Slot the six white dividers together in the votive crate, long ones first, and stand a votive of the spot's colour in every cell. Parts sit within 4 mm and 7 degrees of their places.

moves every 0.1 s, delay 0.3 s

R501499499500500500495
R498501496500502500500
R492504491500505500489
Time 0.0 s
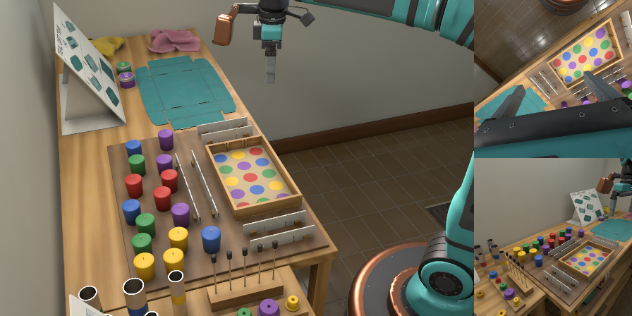C537 R518642531500600500493500400110

R482510482500510500500
R472516473500516500488
R464520465500520500500
R460522462500522501488
R459523461500523501500
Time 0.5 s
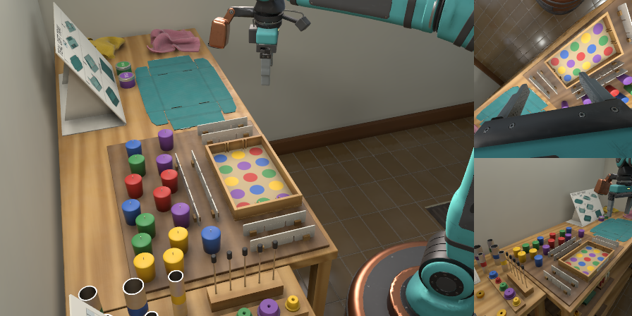C537 R514644527500600500486500401084

R459523461500523501489
R459523461500523500500
R459523461500523500489
R459524460500522501500
R458525460500522501488
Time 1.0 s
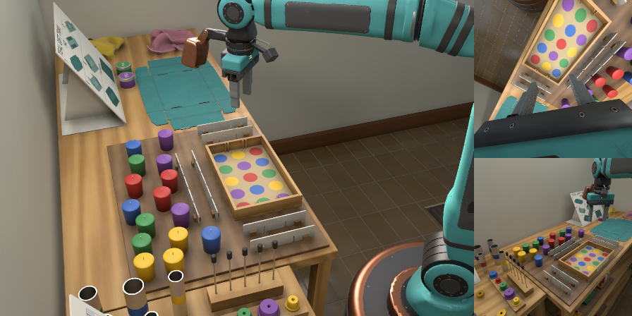C537 R496655510500600500452500412059

R458527460500521501500
R459530461499522500489
R463533464499522501500
R468534468500523501497
R474536474500523501500
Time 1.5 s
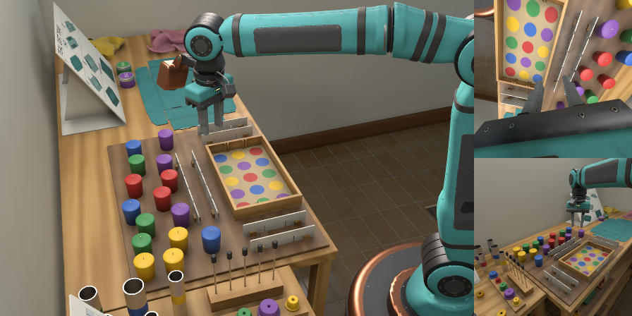C537 R480665496500600501429501429026

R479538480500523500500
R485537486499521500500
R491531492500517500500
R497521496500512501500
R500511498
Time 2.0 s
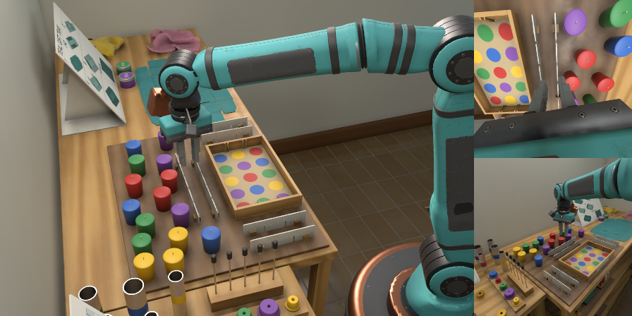C537 R467680484500600500410500456022

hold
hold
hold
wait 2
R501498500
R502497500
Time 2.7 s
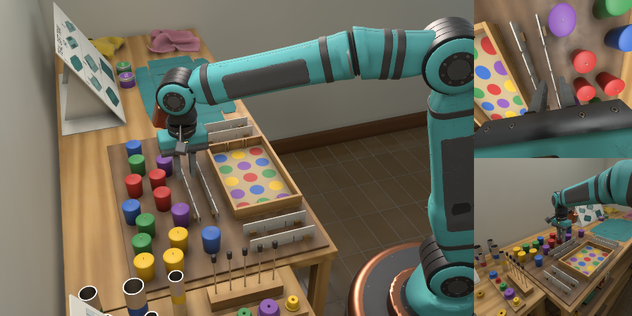C537 R465688482500600500405500469022

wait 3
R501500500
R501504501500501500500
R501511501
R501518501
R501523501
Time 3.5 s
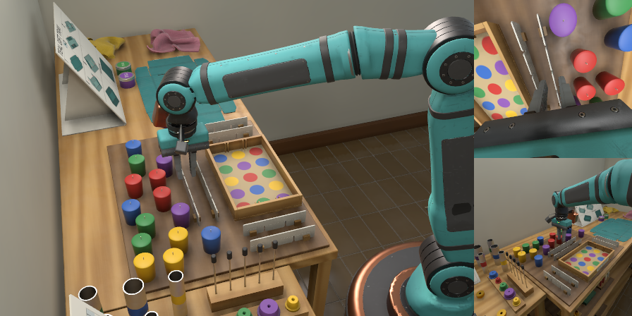C537 R466687482500600500405500469022

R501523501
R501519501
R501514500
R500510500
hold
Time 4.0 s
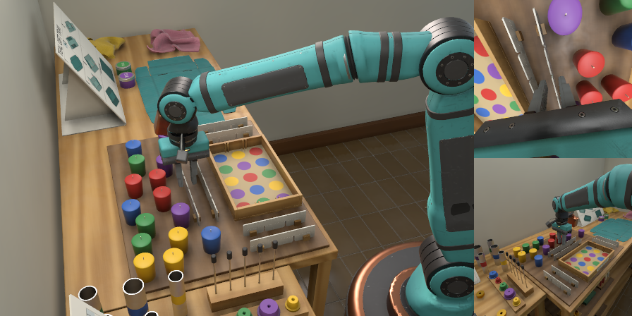C537 R466695483500600500405500470022

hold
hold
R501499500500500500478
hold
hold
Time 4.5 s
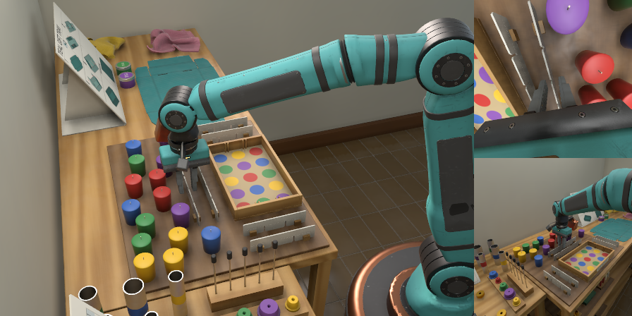C537 R466699483500600500405500470022

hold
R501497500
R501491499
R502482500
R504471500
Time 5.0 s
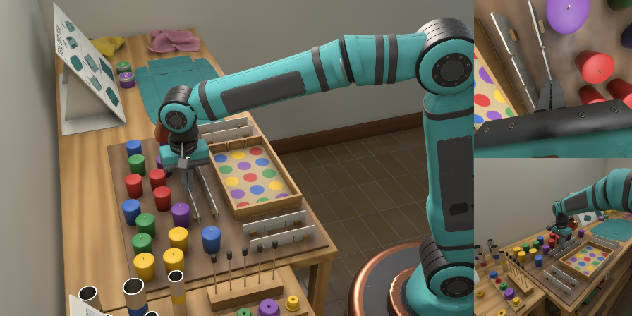C537 R466699483500600500405500470001

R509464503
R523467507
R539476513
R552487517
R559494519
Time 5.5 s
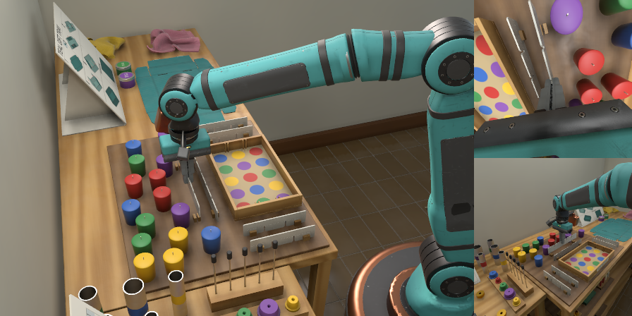C537 R467690483500600500405500470001

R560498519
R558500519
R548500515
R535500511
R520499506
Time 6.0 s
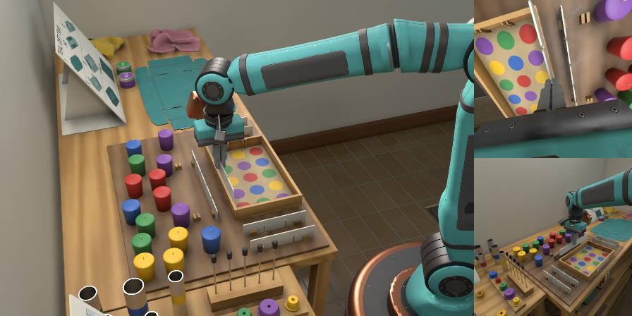C537 R491686491499600500405499470001

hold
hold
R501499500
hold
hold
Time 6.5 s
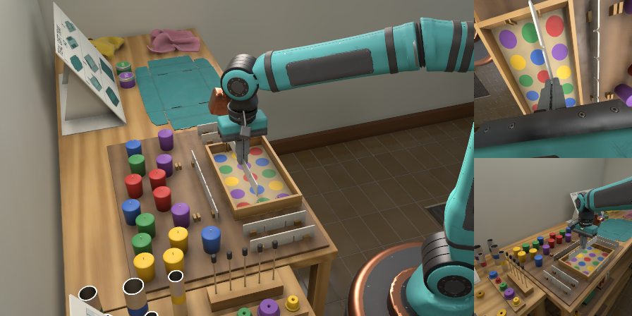C537 R500686495500600500405500470001

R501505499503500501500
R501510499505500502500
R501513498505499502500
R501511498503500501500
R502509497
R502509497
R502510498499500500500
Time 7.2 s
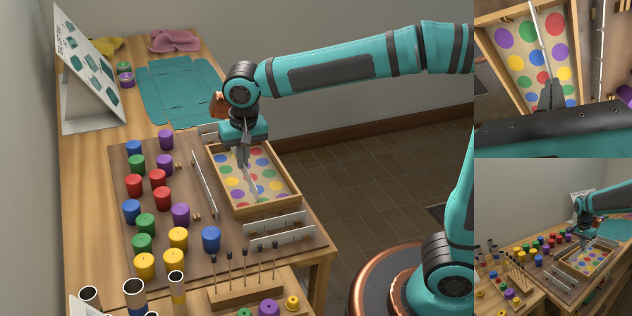C537 R500690494498600505405500469001

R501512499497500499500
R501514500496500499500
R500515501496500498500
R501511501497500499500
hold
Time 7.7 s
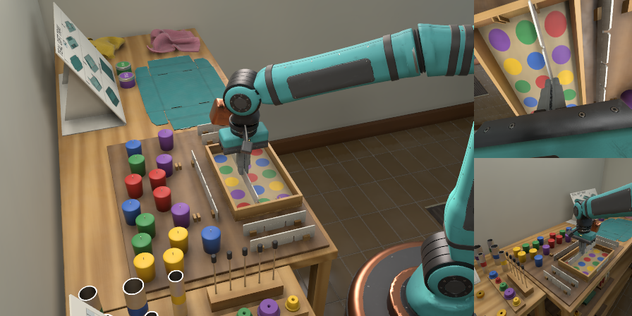C537 R500695494499600503405500470001

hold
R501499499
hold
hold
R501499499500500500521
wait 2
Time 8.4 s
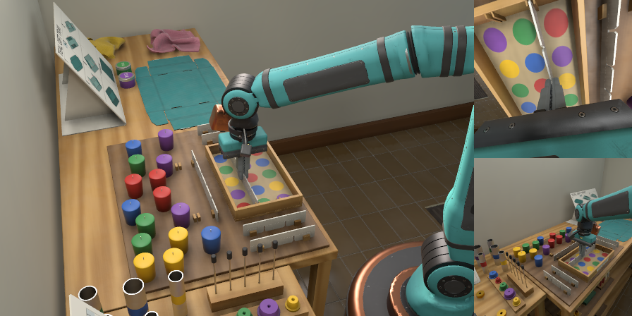C537 R500698494500600500405500469001

hold
R501495500
R501488500
R498480500
R494472499
R483472497
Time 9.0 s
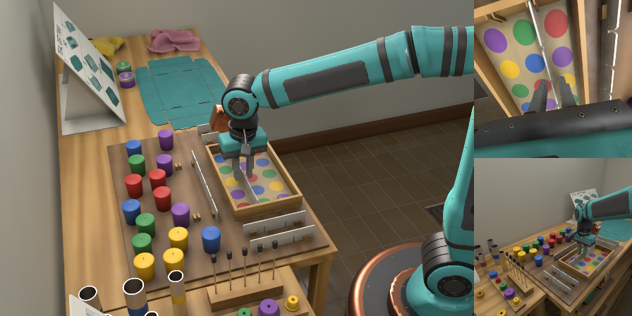C537 R500698494500600500405500469022

R468478495
R454488494
R445495493
R449499493
R460500495
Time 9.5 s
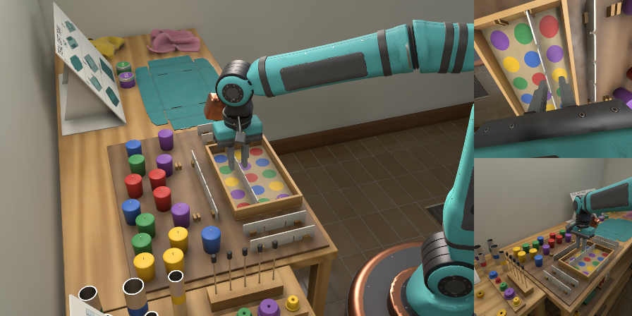C537 R493688493500600500405500469022

R476500497
R489499498
hold
R500499499
hold
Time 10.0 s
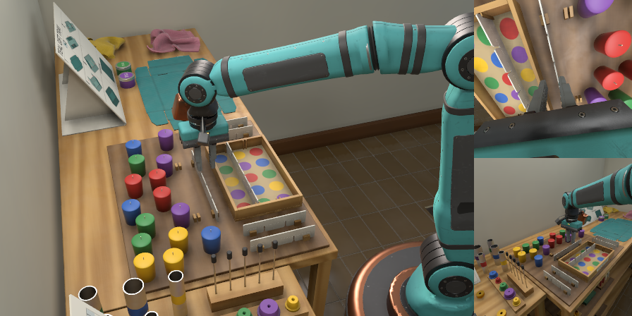C537 R476688491500600500405500469022

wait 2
R501508499
R500518499
R500527498
R500528499
R501522499
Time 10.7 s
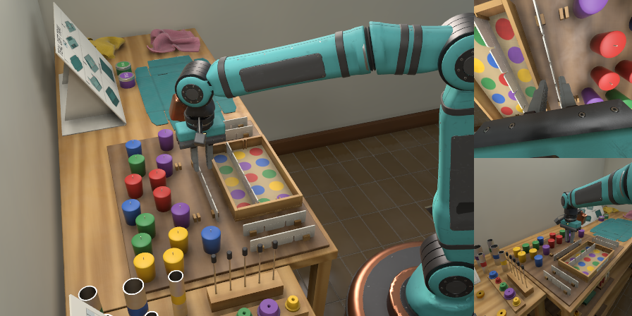C537 R475688491500600500405500469022

R501514500
R501506500
hold
hold
R501499500500500500478
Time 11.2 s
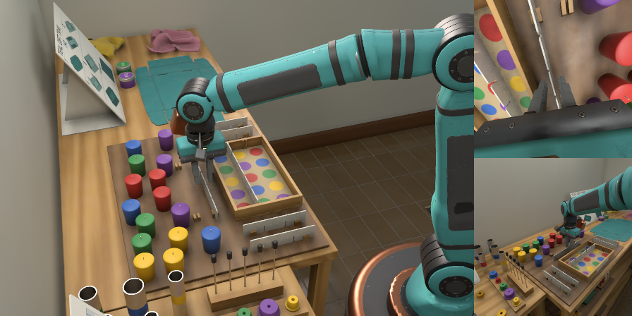C537 R475699490500600500405500469022

hold
hold
hold
R501498499
R501491499
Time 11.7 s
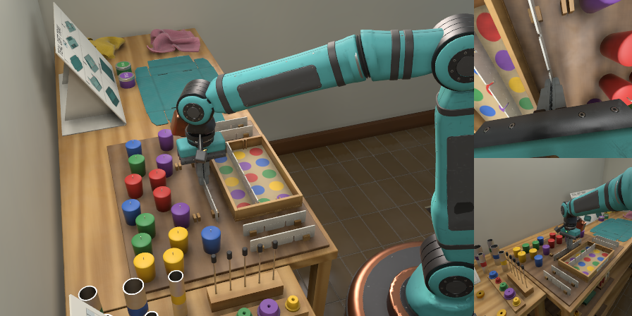C537 R475699490500600500405500469001

R501482500
R504470501
R510463503
R526467508
R542477513
R555488518
